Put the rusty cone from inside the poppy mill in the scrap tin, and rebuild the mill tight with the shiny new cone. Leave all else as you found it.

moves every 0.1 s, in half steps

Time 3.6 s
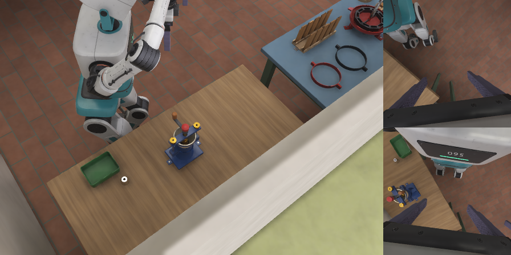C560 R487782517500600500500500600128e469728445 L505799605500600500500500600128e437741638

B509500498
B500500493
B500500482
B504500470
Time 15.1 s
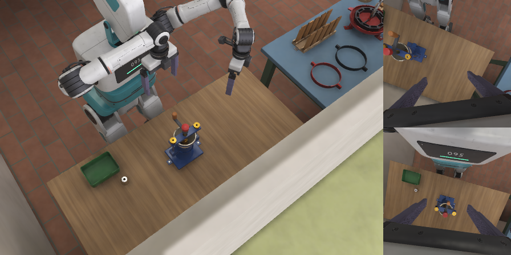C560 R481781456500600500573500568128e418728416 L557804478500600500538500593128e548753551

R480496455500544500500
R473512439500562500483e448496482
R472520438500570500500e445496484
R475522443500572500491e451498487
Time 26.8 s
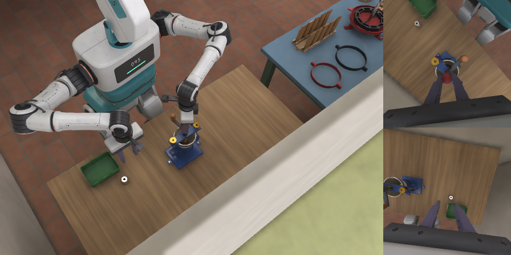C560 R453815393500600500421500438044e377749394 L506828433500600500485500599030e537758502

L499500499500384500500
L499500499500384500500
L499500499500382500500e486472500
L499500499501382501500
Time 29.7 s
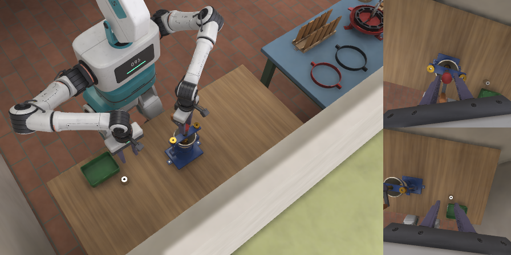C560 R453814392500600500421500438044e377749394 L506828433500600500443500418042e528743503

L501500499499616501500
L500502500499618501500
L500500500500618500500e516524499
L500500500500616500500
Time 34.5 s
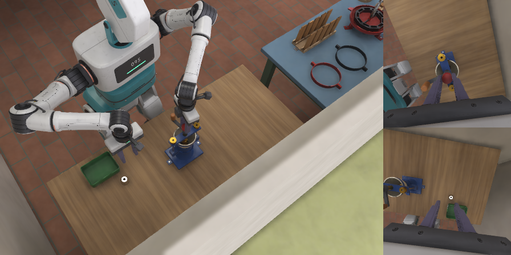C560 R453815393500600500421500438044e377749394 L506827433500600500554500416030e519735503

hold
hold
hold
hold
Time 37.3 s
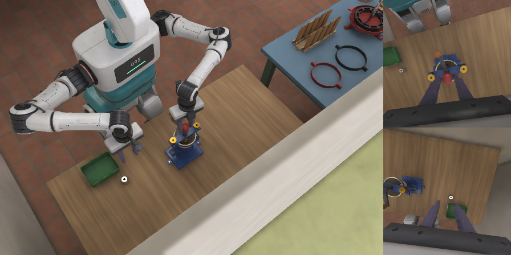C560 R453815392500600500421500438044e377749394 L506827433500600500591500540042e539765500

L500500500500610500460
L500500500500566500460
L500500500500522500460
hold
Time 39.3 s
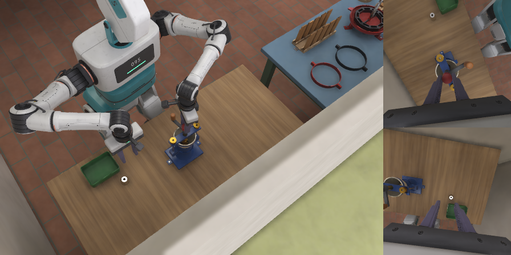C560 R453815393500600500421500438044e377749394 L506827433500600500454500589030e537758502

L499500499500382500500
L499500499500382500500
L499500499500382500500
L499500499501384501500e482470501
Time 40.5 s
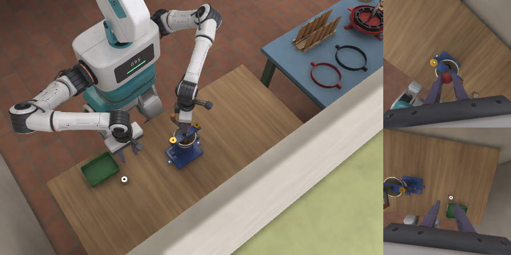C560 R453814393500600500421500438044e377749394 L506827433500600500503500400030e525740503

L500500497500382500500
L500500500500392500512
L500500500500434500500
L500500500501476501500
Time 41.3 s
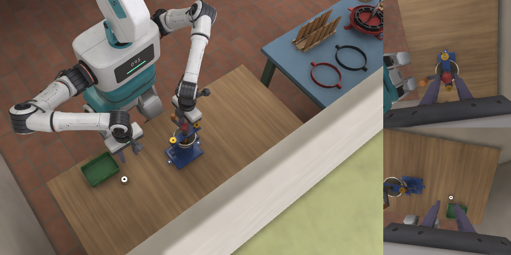C560 R453815392500600500421500438044e377749394 L506827433499600500561500421042e519735503

L500500500500550500500
L500500500500594500500
L500500500500614500500e527524501
L500500500499616499500
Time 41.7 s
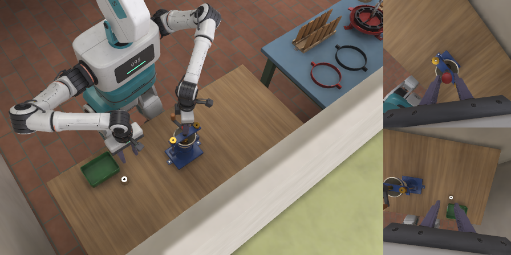C560 R453815392500600500421500438044e377749394 L506827433500600500496500400042e524739503

L500500500499616499500
L500500500500618500500
L500500500500618500500
L501502499499616501500
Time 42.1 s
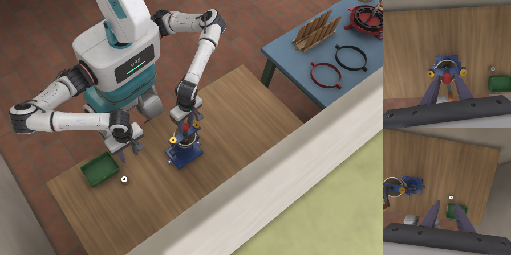C560 R453815392500600500421500438044e377749394 L506827433500600500419500441042e530746503

L500502500500616500500e518524499
L500500500500616500500
L500500500500618500500
L501500501500618500500
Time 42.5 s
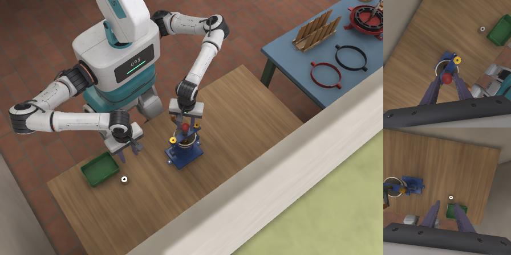C560 R453815392500600500421500438044e377749394 L506827433500600500401500515042e534752502

L500500500500616500500e511522497
L500500500500616500500
L500500500500618500500
L500502500501618501500
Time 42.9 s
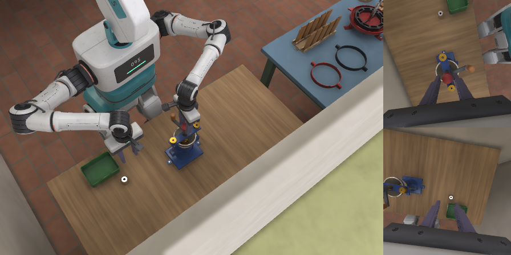C560 R453815392500600500421500438044e377749394 L506827433500600500460500592042e537757502

L500500500501616501500e507518499
L500500500500616500500
L500500500500618500500
L500500500500618500500
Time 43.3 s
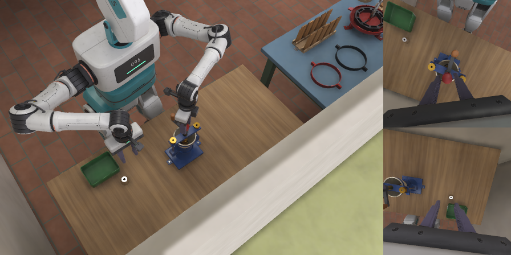C560 R453815392500600500421500438044e377749394 L506827433500600500547500588042e538762501

L500500500500616500500
L500500500500616500500e504514499
L500502500500618500500
L500500500500610500460
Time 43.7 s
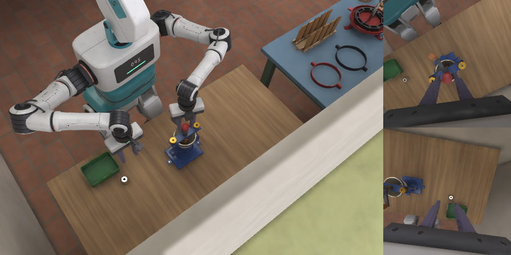C560 R453814392500600500421500438044e377749394 L506827433500600500598500520042e539766500

L500500500500568500460
L500500500500522500460
L499500501500502500461
hold
hold
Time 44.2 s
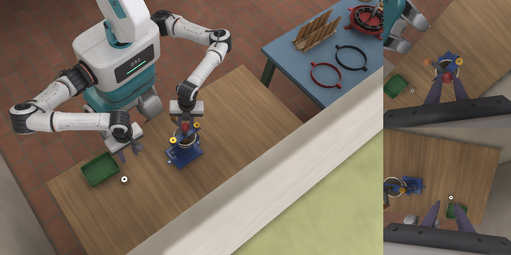C560 R453815392500600500421500438044e377749394 L506827433500600500600500500030e540768500

L500500500500492500500
L500500500500454500500
L500500500500414500500e496482504
L500500500500396500500
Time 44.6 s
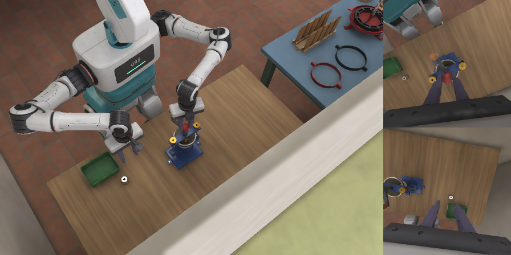C560 R453815392500600500421500438044e377749394 L506827433500600500590500543030e539766500

L500500500500392500500
L499498501500392500500
L499498501500392500500
L499498501501392501500e493478501
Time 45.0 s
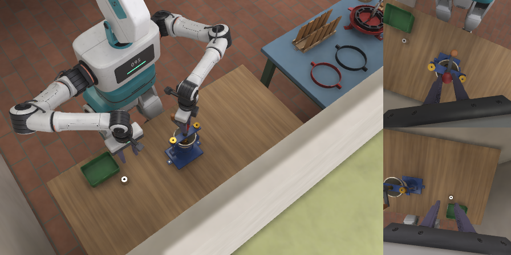C560 R453815392500600500421500438044e377749395 L506827433500600500529500596030e539763501

L499498499501392501500
L499498499501392499500
L499498499501392499500
L499496499501392501500e489476503
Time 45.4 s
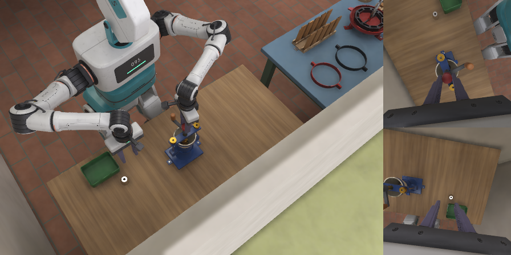C560 R453815393500600500421500438044e377749394 L506827433500600500450500586030e537758502

L499496499501392501500
L499496499500392500500
L499496499500392500500
L499496499500392500500
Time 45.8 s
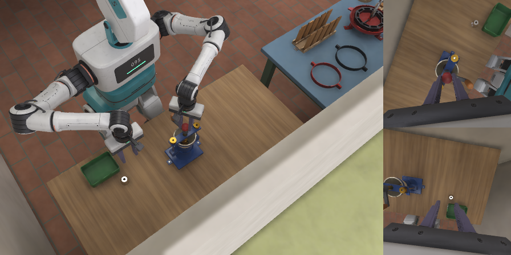C560 R453815392500600500421500438044e377749394 L506827433500600500402500522030e535753502

L500496497500392500500e483472503
L500494497500392500500
L500494497500392500500
L500494497500392500500
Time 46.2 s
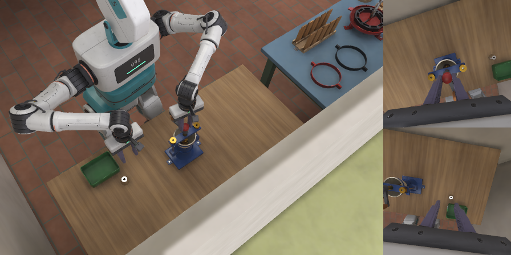C560 R453815392500600500421500438044e377749395 L506827433500600501418500443030e531748503

L500494497500392500500
L500494497499392499500e475468503
L500494497500392497500
L501492499501392499500
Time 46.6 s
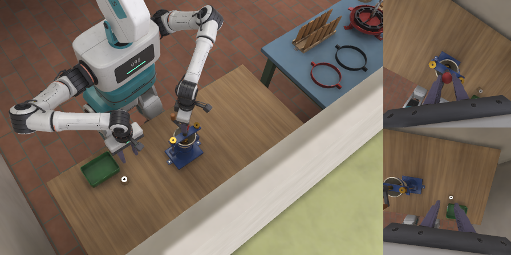C560 R453814392500600500421500438044e377749394 L506826433500600500486500401030e526742503

L501496499500400500500
L500500500500438500500
L499500501500478500500
hold
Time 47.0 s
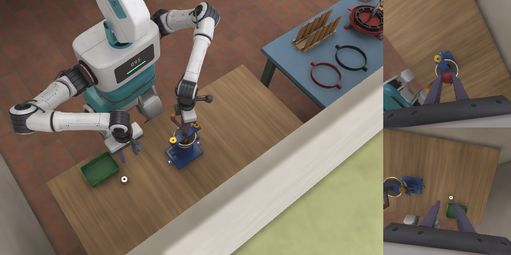C560 R453815392500600500421500438044e377749394 L506826433500600500525500403030e523738504

hold
L501484501
R501498501 L503470503500502500500
R509488506 L513468507500506500500
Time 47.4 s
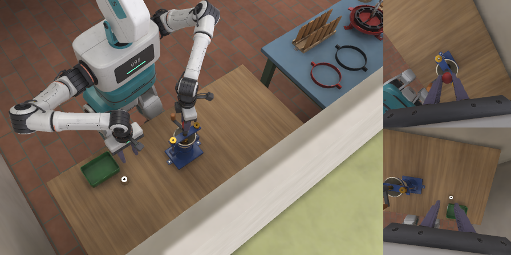C560 R453814393500600500421500438044e377749394 L507821433500600500523500403030e523737505

R520478514 L528480517500514500500
R543480531 L548506528500526500500
R564486549 L565532539500536500500
R578494558 L575548544500544500500e550524538
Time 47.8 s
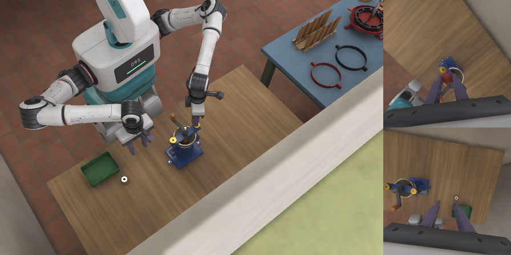C560 R464810401500600500421500438044e386744396 L518824440500600500501500400030e530739511

R582500562 L575554544500552500500
R582506562e586474524 L574556542501558499500
R581508561 L572558544501564499500
R581508561 L572560544500568500500
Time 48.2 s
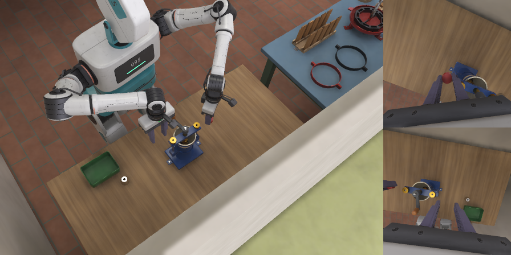C560 R482812414500600500421499438044e406738401 L535837450500600500456500410030e541747520

R582510562 L572558544500568500500
R582514562 L574558542500570500500
R579520559 L574558542500572500500
R571528554500502500500 L572558544499572499500
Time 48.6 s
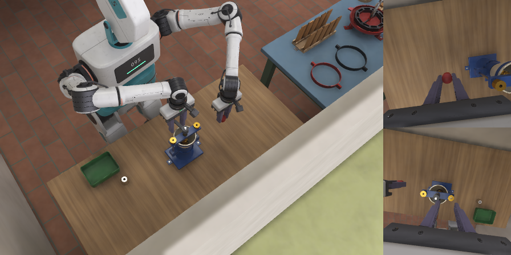C560 R500815428499600500421499438044e425739408 L551850459499600501416500445030e550759529

R560536545e564512532 L572558544499570499500e527556544
R537552528e540516517 L571560542500568500500
R514566508e520520497 L569564541500564500500
R501562499 L567568538499560499500
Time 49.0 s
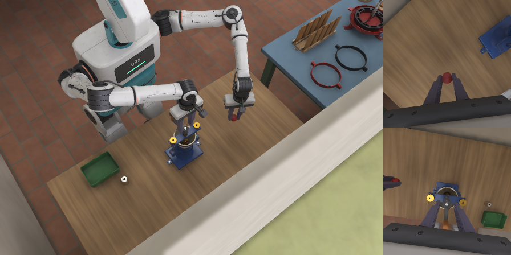C560 R506828433499600500421499439044e436743412 L567864468499600500400499492030e555770538

R500546500 L561572535499556499500
R499532501 L554578531500548500500
R499520499 L541578524500540500500
R499510499 L523566514500526497500
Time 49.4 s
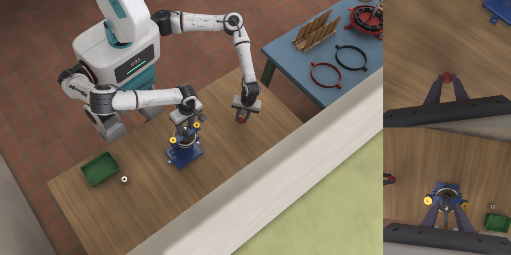C560 R506834433500600500421500439044e438746411 L577881475499600500403499526030e557781539

L509550506500514497500
R500500500 L503532500
L501520499500502500500
L499508499
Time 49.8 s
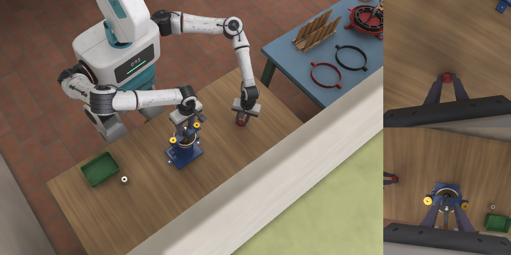C560 R506834433500600500421500439044e438746411 L578888475500600501405500530030e557785538

hold
hold
R500500503
R500500506500500500460 L500502500500500500517
R501500504500500500460
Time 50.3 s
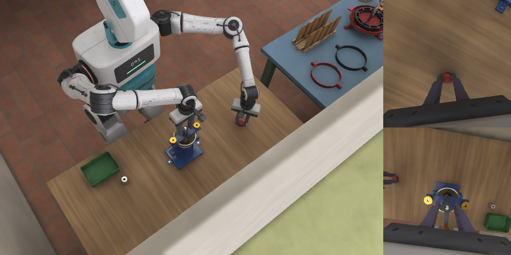C560 R506834434500600500421500439044e438746411 L578888475500600500405500530030e557785538

R501500501500500500460
hold
R500500500500500500472
hold
R500496500 L500496500
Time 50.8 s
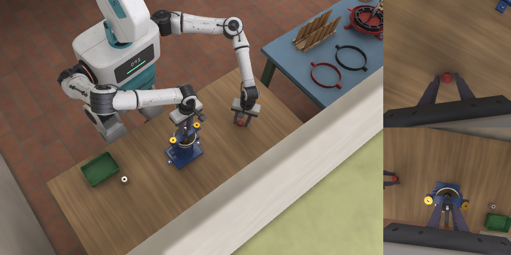C560 R506834434500600500421500439027e438746411 L578888475500600501405500530047e557785538

R500484500 L500484500
R500464500 L499466499499502501500
R500440500 L489444494499512501500
R499422499 L476426487500524500500
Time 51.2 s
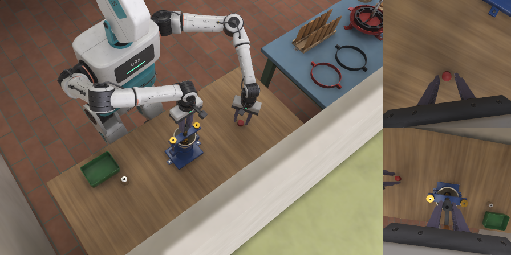C560 R506827434500600500421500439027e436743412 L577881474499600500406500534047e557782540

R486430492 L460420477500538500500e494454503
R472454480 L448424470500552500500
R455492469 L438428466500562500500
R440524458 L436432465501568501497
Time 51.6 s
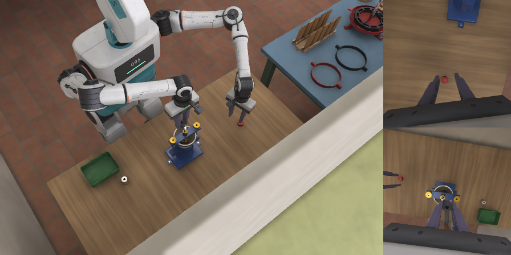C560 R501817430500600500421500439027e429739410 L566863468500600499425501566047e556773540

R435546452e439506459 L438436466501570501500
R432556452e440512461 L439440465500570500500
R433560454e443518461 L440442466500570500500
R435564455501498501500e446522463 L442444468501570501500
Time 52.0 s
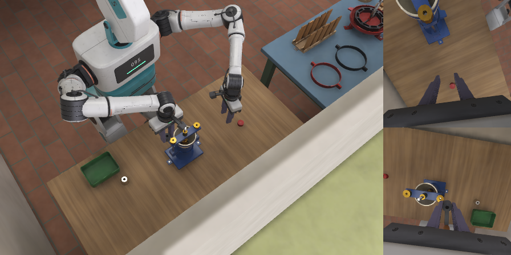C560 R486829419500600500421500439027e415742401 L552850461500600500470500595044e554767535

R436566456 L442444468501570501500
R438566458 L442442468499570501500
R440570458e450550459 L440440466499572501500
R443574461e449568455 L436440465500570500500
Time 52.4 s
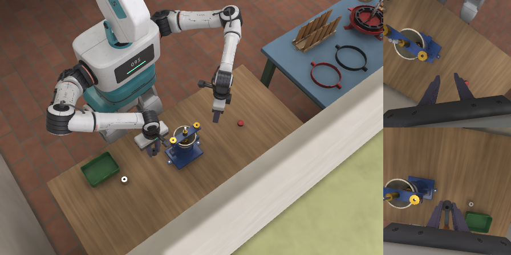C560 R472844409500600500421500438027e404750392 L539837454500600500524500597044e551763528

R450580465e453576459 L432442461500566500500
R456584470e463580466 L429446461501562501500
R467590476e477572475 L435466463501552501500
R477594483e489570480 L443492469500538500500
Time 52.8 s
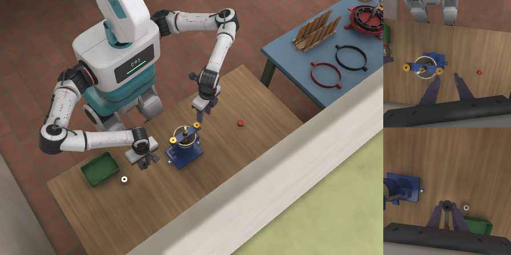C560 R462863403500600500421500438027e396767385 L524826445500600500566500575044e546758517

R489594492e501570484 L463528480499526501500
R496590499e517552491 L484556490499516501500
R501572501e518536496 L496562499500508500500
R501550501e511526497 L500550500
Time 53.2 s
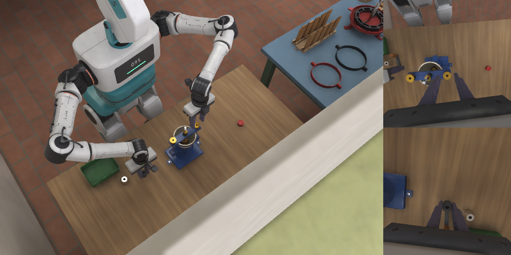C560 R461883402500600500421500438027e398779382 L519835442500600500576500565044e545762513

R500532500e510520499 L499534501
R500520500e504518499 L500522500
R500508500
L500504500
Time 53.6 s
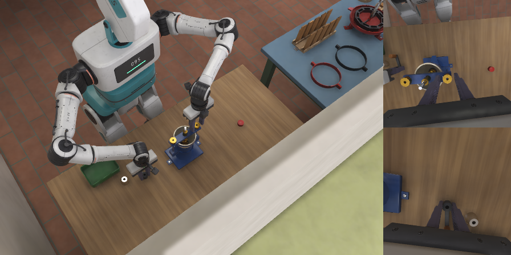C560 R461888402500600501421500438027e399783382 L519841442500600500576500565044e546764512

hold
hold
hold
R500500500499500499518 L500500500500500500460
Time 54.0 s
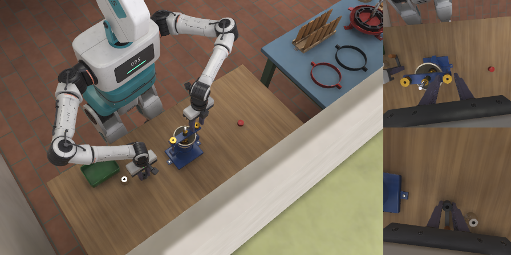C560 R461888402500600500421500438027e399783382 L519841442500600500576500565044e546764512

L500500500500500500460
L500500500500500500460
L500500500500500500460
hold
hold
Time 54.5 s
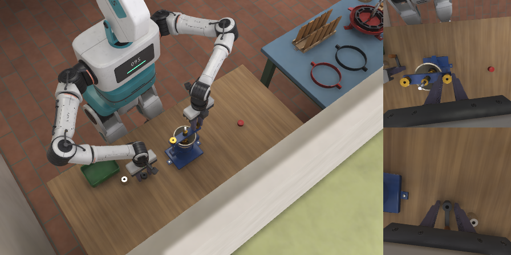C560 R461888402500600500421500438045e399783382 L519841443500600500576500565028e546764512

L499500499500474500500
L499500499500430500500
L499498499500398500500e492478503
L499498499500388500500
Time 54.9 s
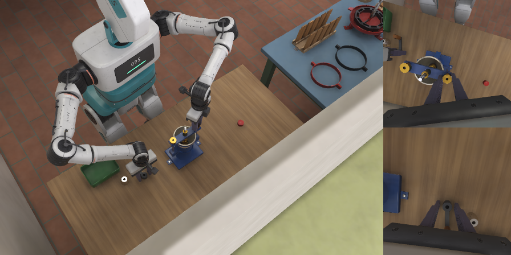C560 R461888402500600500421500438045e399783382 L519841443500600500539500592028e545762512

R500500500 L499498499500388500500
L499498499500390500500
L499498499500390500500e489476500
L499498499500388500500
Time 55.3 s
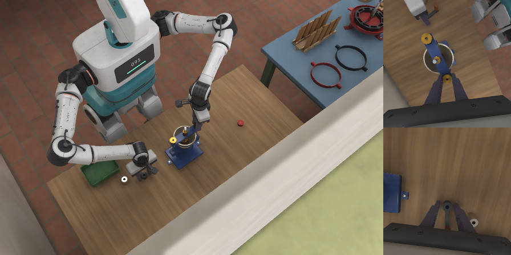C560 R461888402500600500421500438045e398783382 L519841443500600500457500590028e543758512

L499498499500388500500
L499498499500388500500e484474496
L499498499501388499500
L499498499501390499500
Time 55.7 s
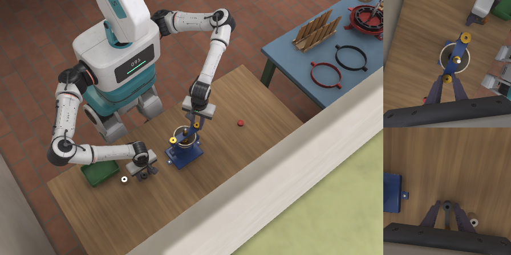C560 R461888402500600500421500438045e398783382 L519841443500600500403500526028e540752512

L499498499500390500500e482474496
L499498499500388500500
L499498499500388500500
L499498499500388500500e473468493
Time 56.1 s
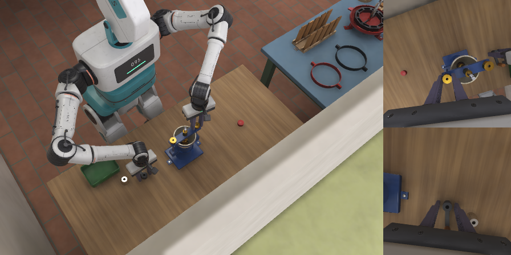C560 R461888402500600500421500438045e398783382 L519841443500600500417500445028e536747511

L499498499500388500500
L499498499500390500500e486486497
L499498499501390499500e500502500
L499498499501388499500e501504499
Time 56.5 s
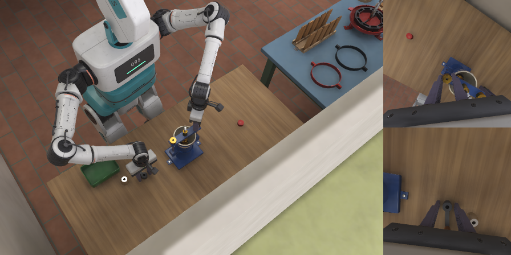C560 R461888402500600500421500438045e398783382 L519841443500600500486500401028e533743510

L499498499500388500500e499500499
L499498499500390500500
L499498499500414500511
L499498499500460500500
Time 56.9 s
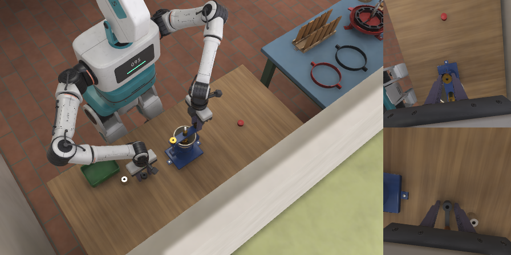C560 R461888402500600500421500438045e398783382 L519840443500600500560500420028e531741510

L499498499501490501500
hold
hold
L500500500500502500500
